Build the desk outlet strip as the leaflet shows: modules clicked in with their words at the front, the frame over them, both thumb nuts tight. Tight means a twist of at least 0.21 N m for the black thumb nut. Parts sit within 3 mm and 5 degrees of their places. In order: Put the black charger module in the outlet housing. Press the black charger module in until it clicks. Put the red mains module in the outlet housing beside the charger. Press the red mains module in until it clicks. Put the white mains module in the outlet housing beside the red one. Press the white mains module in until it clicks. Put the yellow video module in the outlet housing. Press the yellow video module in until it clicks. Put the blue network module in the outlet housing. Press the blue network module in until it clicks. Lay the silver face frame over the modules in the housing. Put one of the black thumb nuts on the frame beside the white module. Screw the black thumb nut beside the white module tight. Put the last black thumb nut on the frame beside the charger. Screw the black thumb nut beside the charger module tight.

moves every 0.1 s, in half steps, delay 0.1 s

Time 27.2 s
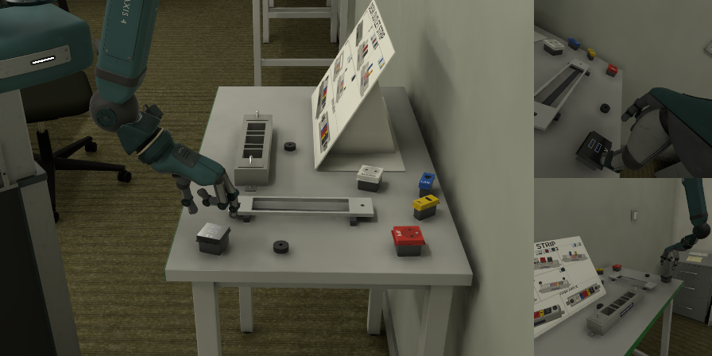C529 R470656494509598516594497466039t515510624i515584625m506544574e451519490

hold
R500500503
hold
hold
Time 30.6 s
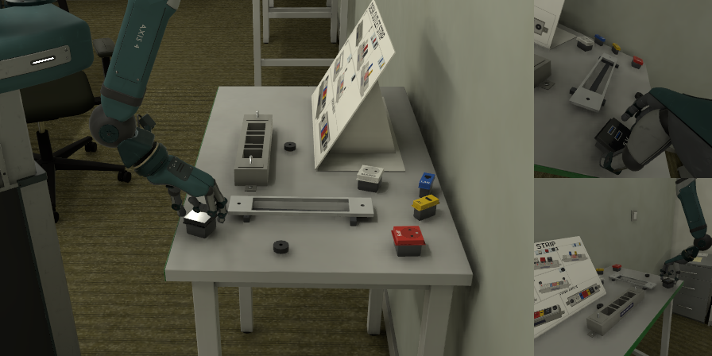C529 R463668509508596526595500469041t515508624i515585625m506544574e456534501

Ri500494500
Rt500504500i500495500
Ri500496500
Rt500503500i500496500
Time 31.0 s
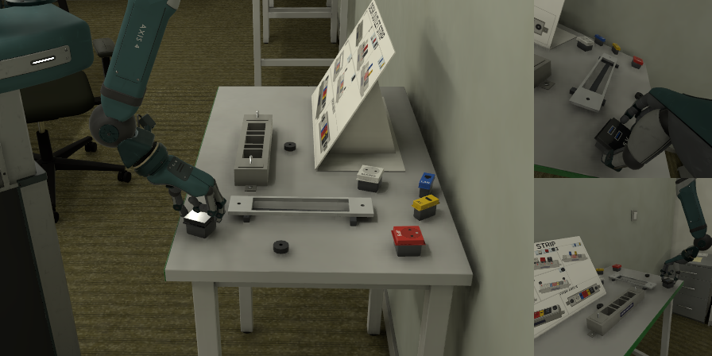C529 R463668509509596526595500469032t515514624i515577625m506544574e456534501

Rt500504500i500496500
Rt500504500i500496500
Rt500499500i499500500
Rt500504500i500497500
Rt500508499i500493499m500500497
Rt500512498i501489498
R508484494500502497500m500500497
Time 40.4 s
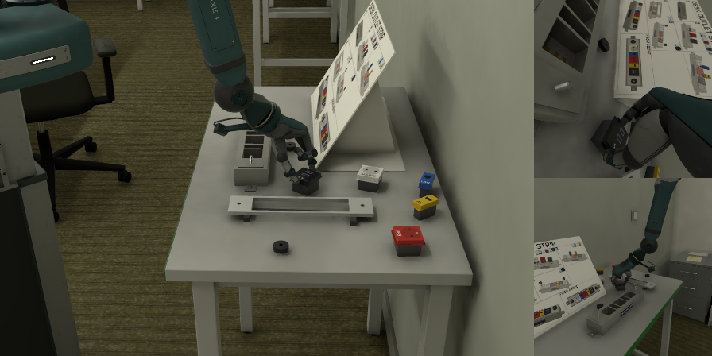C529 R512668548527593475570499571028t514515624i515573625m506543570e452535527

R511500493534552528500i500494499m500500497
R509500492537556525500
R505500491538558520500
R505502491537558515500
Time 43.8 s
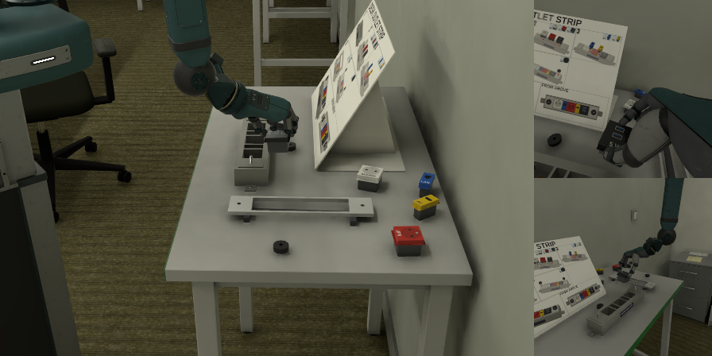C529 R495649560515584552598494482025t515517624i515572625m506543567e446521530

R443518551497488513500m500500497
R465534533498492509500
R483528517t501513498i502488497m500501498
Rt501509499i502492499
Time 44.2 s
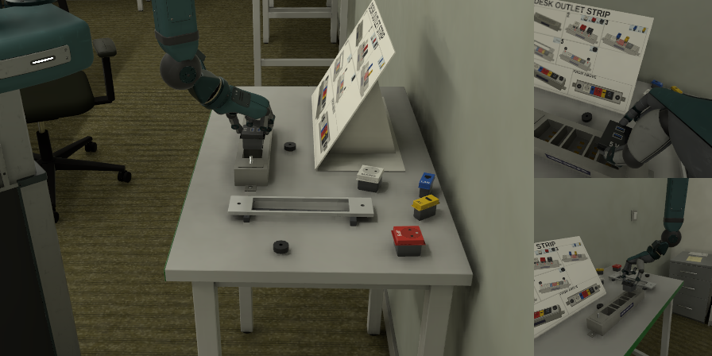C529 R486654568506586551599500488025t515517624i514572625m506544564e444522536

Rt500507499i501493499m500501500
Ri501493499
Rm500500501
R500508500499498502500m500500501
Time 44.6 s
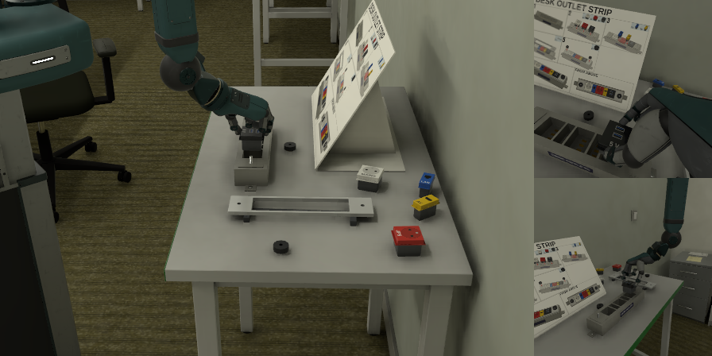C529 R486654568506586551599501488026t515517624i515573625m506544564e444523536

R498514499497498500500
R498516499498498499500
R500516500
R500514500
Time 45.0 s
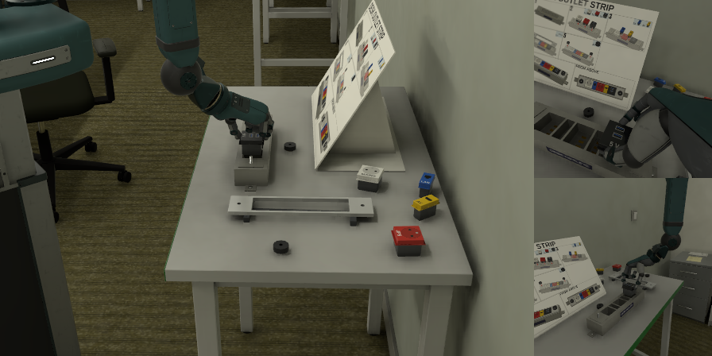C529 R486657568505587550599500490026t515517624i515573625m506544565e445526536

R500512500
hold
hold
hold
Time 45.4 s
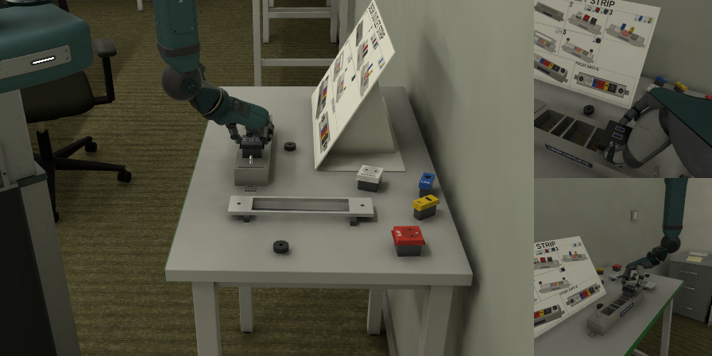C529 R486659568505586550599500490026t515517624i515573625m506544565e445527537

R497508500
R499514502
R499518502
R499516502i501492499
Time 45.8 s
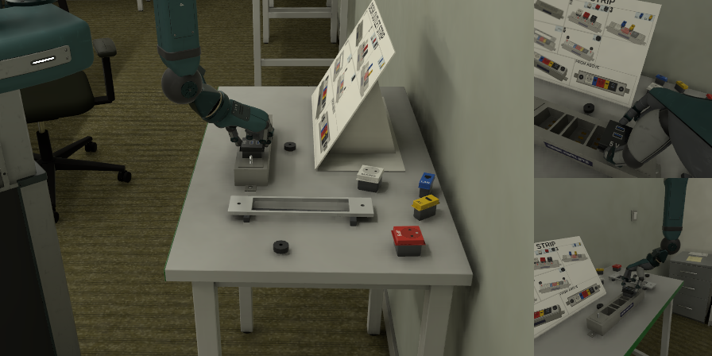C529 R486661568505586550599500490026t515517624i515573625m506544565e446530537

R500514500
R500512500m500500501
hold
R499502502
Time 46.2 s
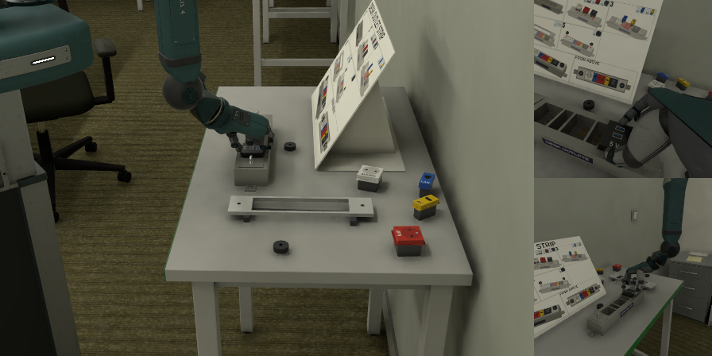C529 R486664568505586550599500490026t515517624i515573626m506544565e446532537

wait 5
R499500502
hold
hold
Rt500503500i500496500
Rt501500500i500499500
Rt500498500i500502500
Rt500496500i500504500
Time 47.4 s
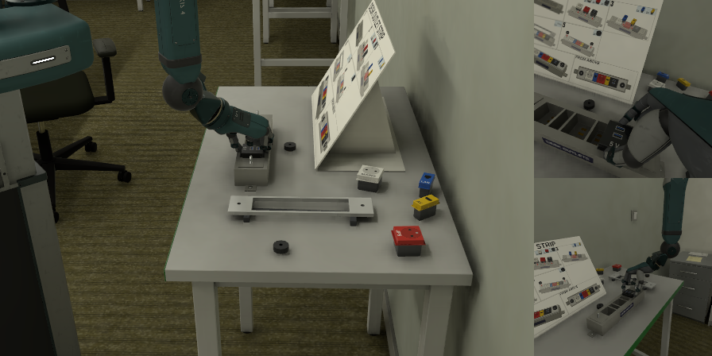C529 R486664568505586550599500490028t515517624i515574626m506544565e446532538

Rt500493500i500508500m500500502
Rt500495500m500499505
Rt500499500m500500506
Ri500501499m500500506
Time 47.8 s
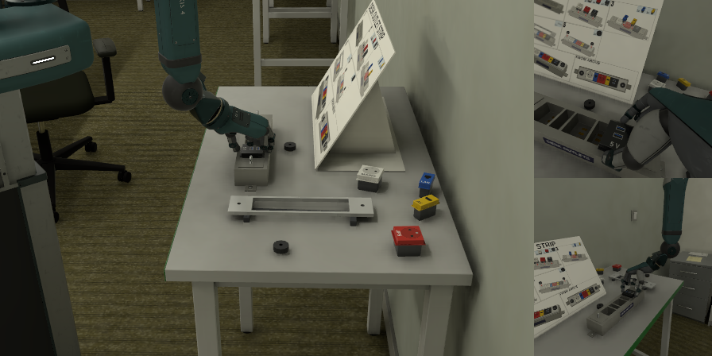C529 R486664568505586550599500490037t515511624i515582626m506544569e446532538

R500498500m500500504
hold
R498490499
R498480499
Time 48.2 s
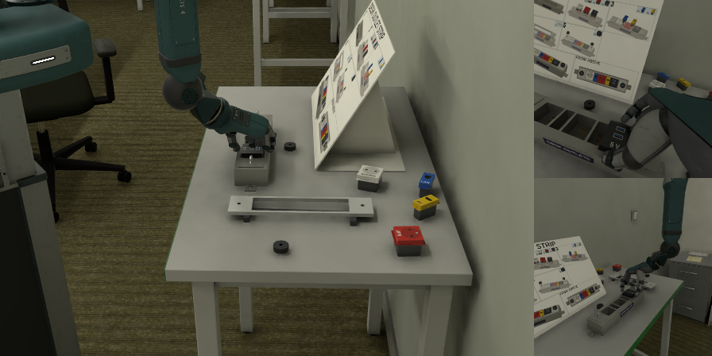C529 R486663568505586550599500490035t515512624i515582625m506544574e446531538

R482478500500498500500
R448486504500494500500
R442500505500494500500
R469516503
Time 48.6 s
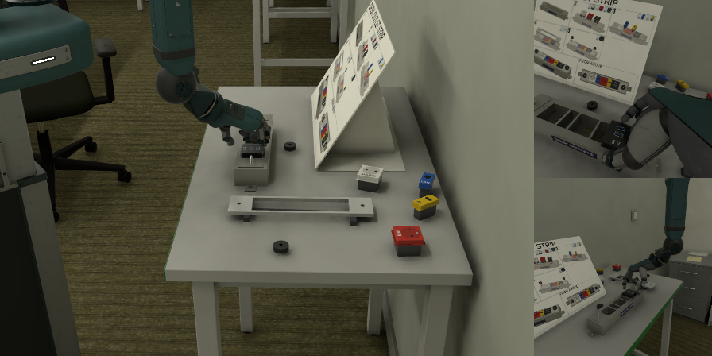C529 R479660568504586550600500492035t515512624i515582625m506544574e444528539

R492520501
R499514502
Ri500500501
R497510503
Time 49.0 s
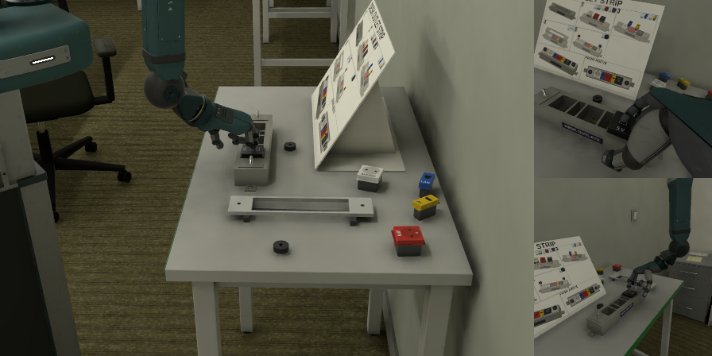C529 R477662568504586551600499493035t515512624i516581625m506544574e445530540

Ri499500501
R507496495500502500500t500494500i498508500
R525472476499504494500i498509500
R549456452500508484500
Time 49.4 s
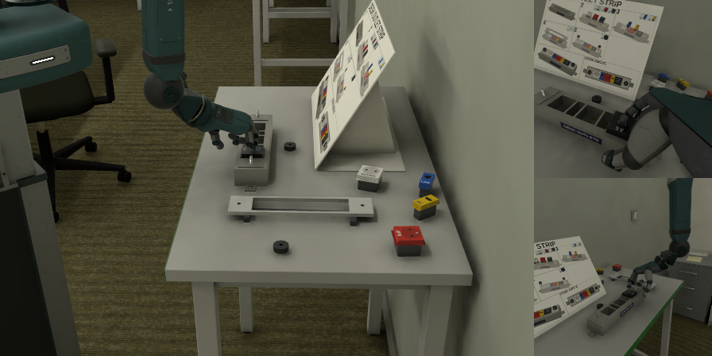C529 R478661567506586551600498492039t515510624i515585626m506544574e445528538

R568464429499510473500i500501500
R581480416496510461500
R588494411492510452500
R587500409488510449500
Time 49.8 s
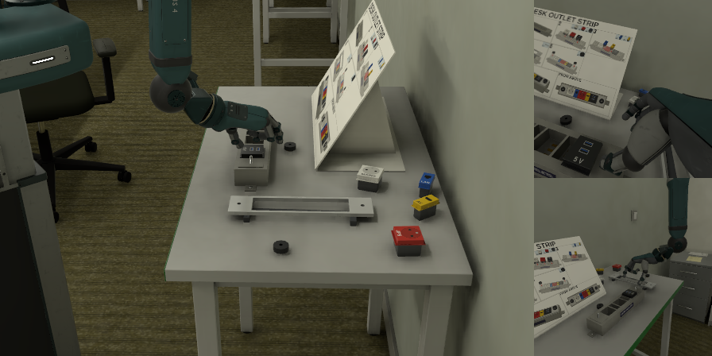C529 R494654552529583548596475486044t515506624i515588625m506544574e452532526

R587502409482510449500
R587502409476510457500i500499500
R589502410471510469500
R590500411467510486500
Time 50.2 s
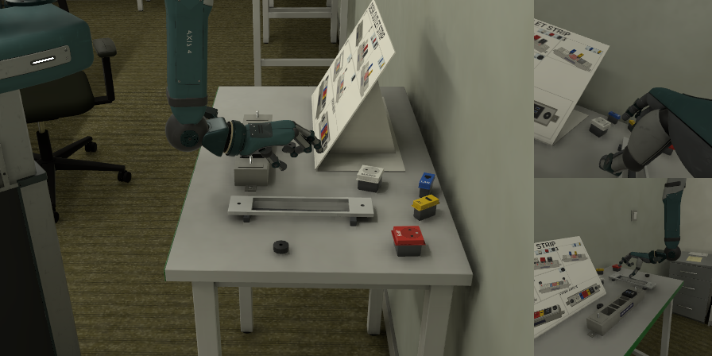C529 R514654533558575533581443487044t515506624i515587625m506544574e457544513

R593498411465510505500
R597496409464508525500
R600494409466504545500
R599494410470502558500
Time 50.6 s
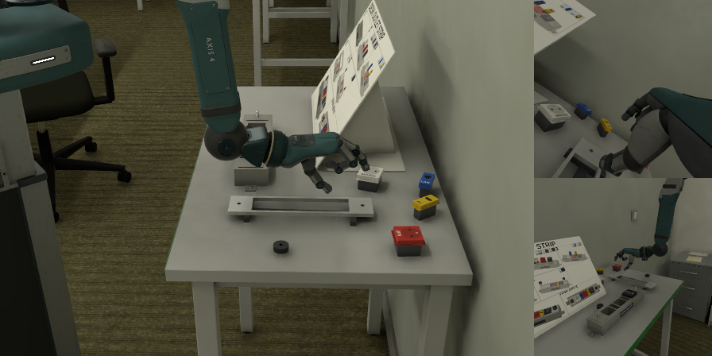C529 R535655513551585510586449497044t515506624i515587625m506544574e457539503

R596494413478500565500
R583500423485500560500
R561516441491500549500
R535520464496500533500
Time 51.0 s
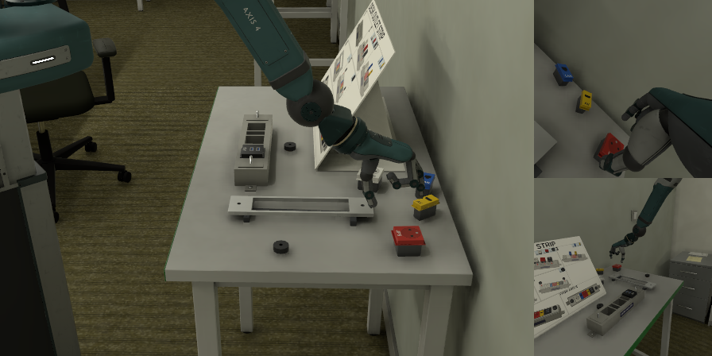C529 R552655496510599496599490501044t515506624i515587625m506544574e458544496

R514512483499500514500
R502502494
R497500497500500500500
hold
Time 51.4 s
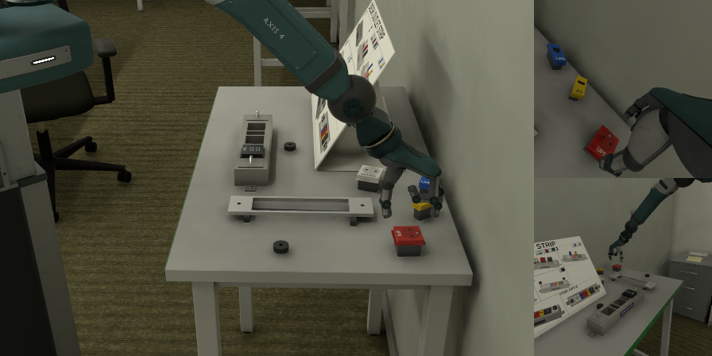C529 R555658493500600495600500502044t515506624i515587625m506544574e458548495

hold
R500514500
R501528498
R501536498
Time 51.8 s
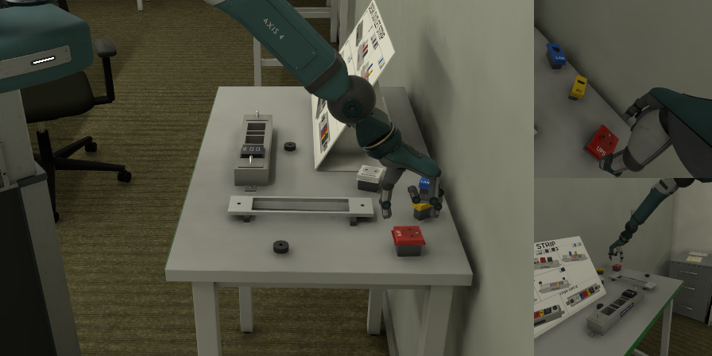C529 R555660493500600495600501502044t515506624i515587625m506544574e459551495

R501538498
R498532499
R498524499
R500514500
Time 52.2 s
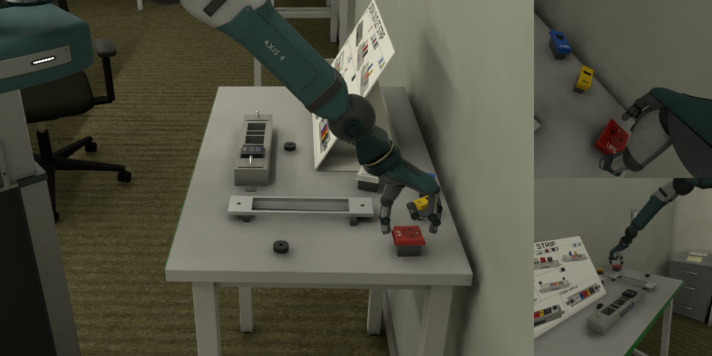C529 R555667493499600495600501502044t515506624i515587625m506544574e458558494

hold
hold
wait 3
R501498498
hold
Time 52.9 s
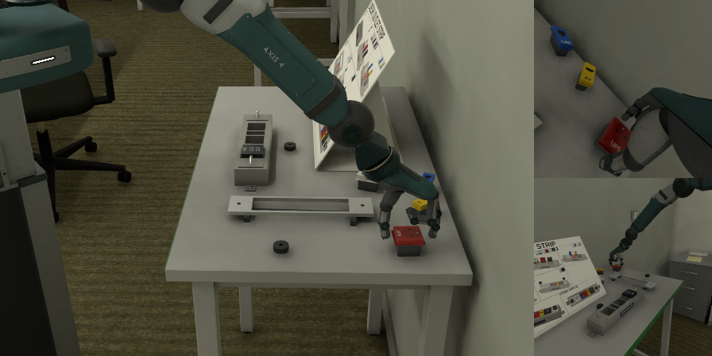C529 R555668493500600495600500502044t515506624i515587625m506544574e458559494

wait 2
Rt500505500i500496500
hold
Rt500505500i500496500
Rt500504500i500495500
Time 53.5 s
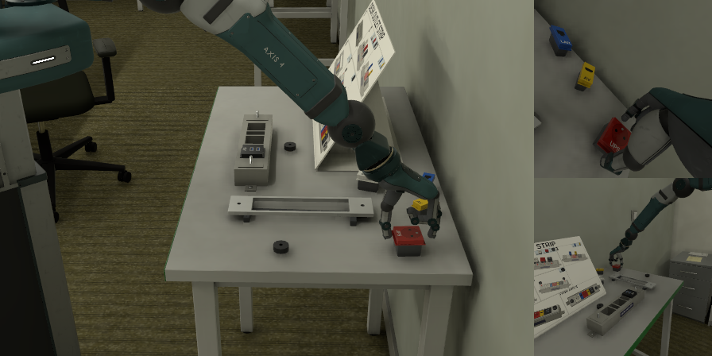C529 R555668492500600495600500501038t515510624i515584625m506544574e458559494

Rt500504500i500495500
Ri500495500
Rt500504500i500495500
Rt500504500i500494500
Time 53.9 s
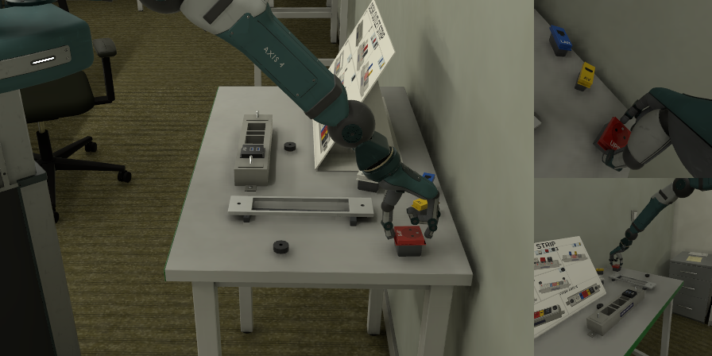C529 R555668492500600495600500501032t515514624i515578626m506544574e458559494

Rt500504500i500494500
Rt501502500i501497500
Rt501504500i501496499m500500497
hold
R498502499507510498500t500507499i500494499m500500497
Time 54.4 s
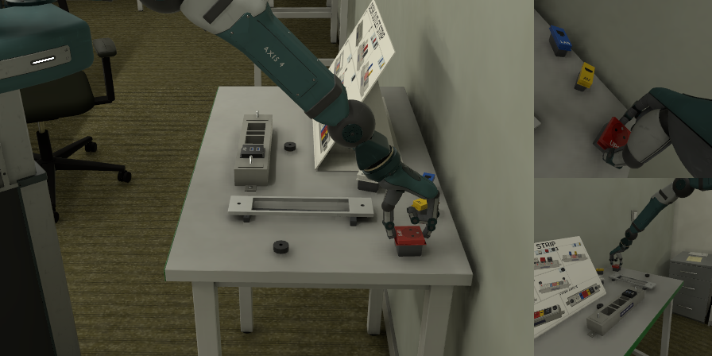C529 R555668492500600495600500501028t515516625i515574625m506544572e458559494

R498502496518524497500m500500497
R498504493527538496500t501506499m500500497
R498504490533546494500i501494500m500500497
R495506491538550492500
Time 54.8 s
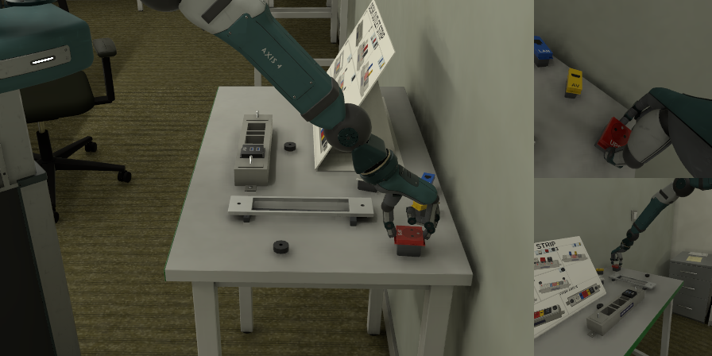C529 R555668492504599513597499476027t514517624i515574625m506544568e458558493

R493506489539552488500
R490506490538550482500
R490508490539546478500
R491508492537540476500t501506500i500493499m500500499
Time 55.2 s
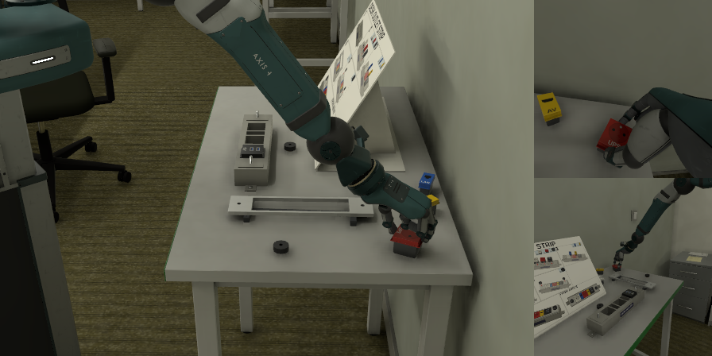C529 R555668491525590535582499443027t515517624i516574626m506544567e458556491

R491508495530532478500
R494508495521520484500
R497506497509510492500
hold
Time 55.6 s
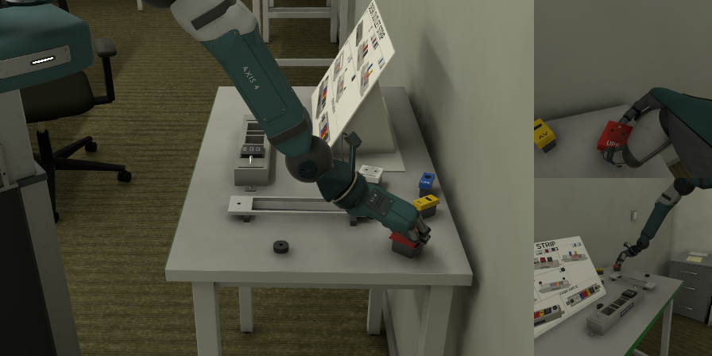C529 R554668491542580543572500431026t516517624i515573626m506544566e458557491

hold
R498504499t500505499i500495499
R498502499t500502500i500498500
Rt500499500i500501500
Rt500497500i500503500
Rt500495500i500505500
R500502500500500500500
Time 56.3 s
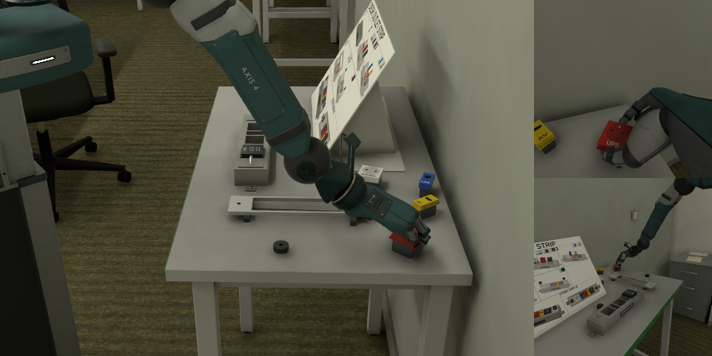C529 R554668491542580543572500431031t516514624i516576626m506544566e458557491

Ri500503500
Rt500501500
Rt500507500i500494500m500500508
Rt500506500i500495500
Rt499505500i499494500
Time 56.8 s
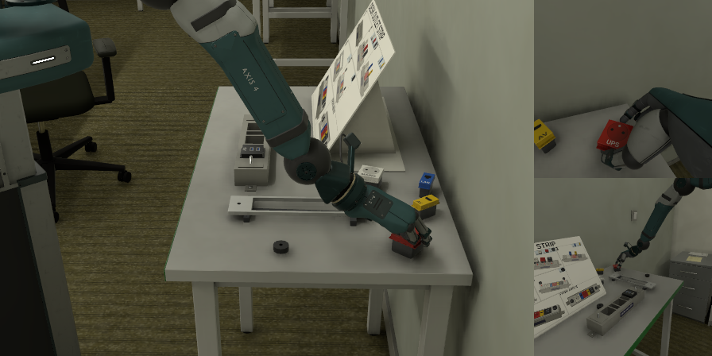C529 R554668491542580543572500431030t516515625i516577626m506543570e458557491

Ri500496499
R499494502t500506499i501493498m500500498
R490468512501498498500m500500497
R476440529501496496500t500508499i500493499m500500497
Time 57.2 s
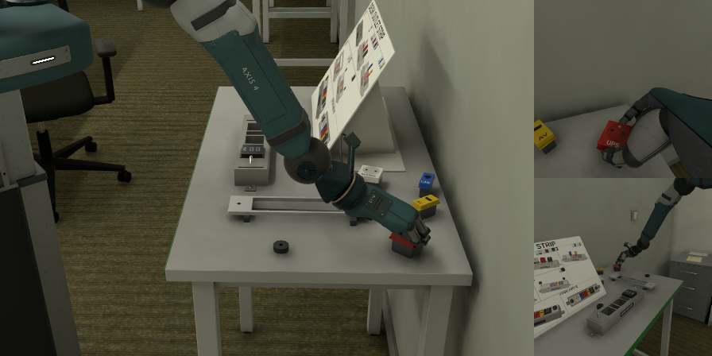C529 R554667491542580543572500431027t515517624i516573625m506544573e458553491

R455440559499490489500t500509499i500493499m500500497
R438458586500486484500t501510499i501492499m500500497
R429476600500484484500t501511499i501490499m500500497
R428486604501482486500t501512498i501489498m500500497
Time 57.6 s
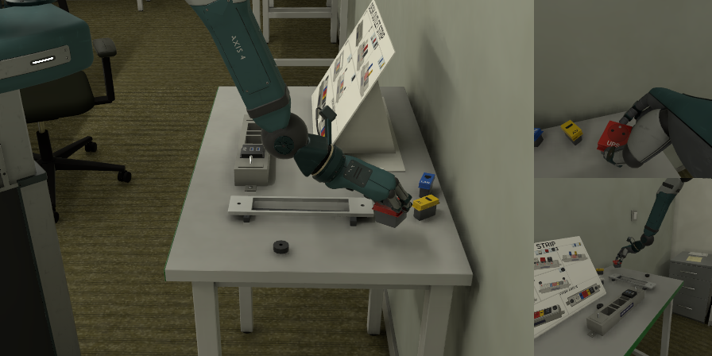C529 R544656504546576546577493436026t515518624i515573625m506544569e458540498

R427492606502482488500t501513498i501487498m500500497
R426492607502480491500t501514497i501485497m500500497
R426492607501478493500
R426492607501478498500i502486497m500501498
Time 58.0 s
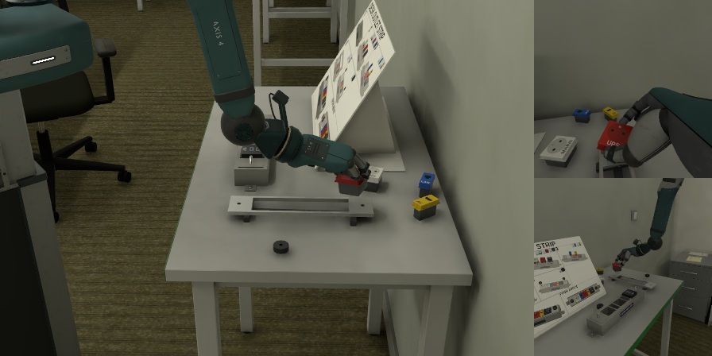C529 R528654526545572553584486447025t515518624i515573625m506544565e456536510

R429492607500478503500
R429490607501478506500
R429492607499476507500
R429490607497476510500
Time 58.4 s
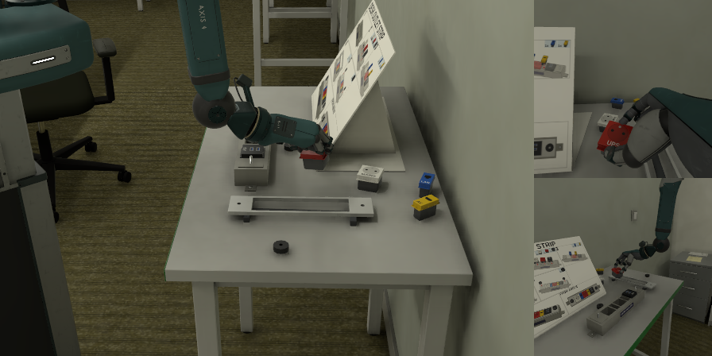C529 R513652548535573559591488461025t515518624i515573625m506545564e452531523

R429490607496476512500
R429490607496476512500
R427492606497474510500
R429498602497476510500
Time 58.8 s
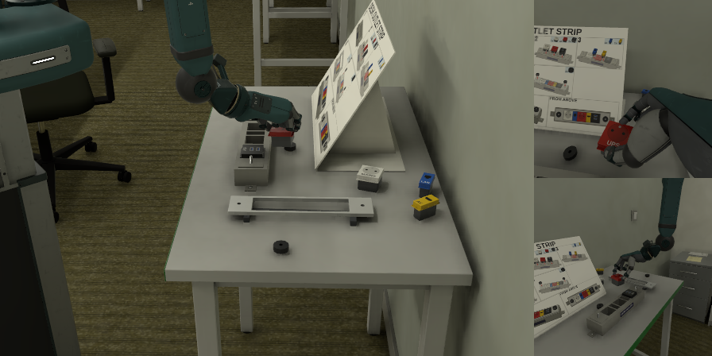C529 R497650570518577561597495478026t515518624i515573625m506545564e445526536

R446514580497480507500
R464528553498488506500
R483522527499494504500t501512498i501488498m500500499
R492508509t501508499i501492499
